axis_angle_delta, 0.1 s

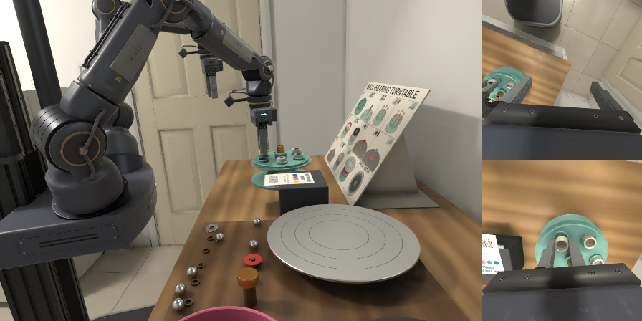R 505 3 112, 0 0 -100, 11 99 0, 24. L 402 264 266, 0 0 -100, 0 100 0, 110. Base. Camera 282 -843 329, 17 95 -28, 98 -20 -8

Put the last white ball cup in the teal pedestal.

right position: -0.1 -0.2 0.0; gripper: 0.1
left position: 0.0 0.0 0.0
base: 0.0 0.0 0.0
